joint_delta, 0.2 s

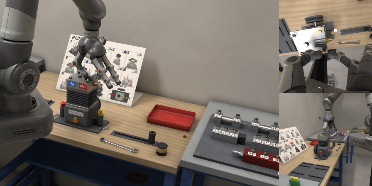R joints -26 5 6 126 -16 57 76, 396 208 1009, 0 0 -100, 50 -86 0, 15, tips 0 -21 157, 30 122 159, 0 18 159, -30 124 158. Torso joints 748. Base. Camera -183 -1186 1596, 47 79 -39, 88 -47 9

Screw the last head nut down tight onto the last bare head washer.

R522516475465495523540499t500500501i500502498m500501501r500501499 B500500500
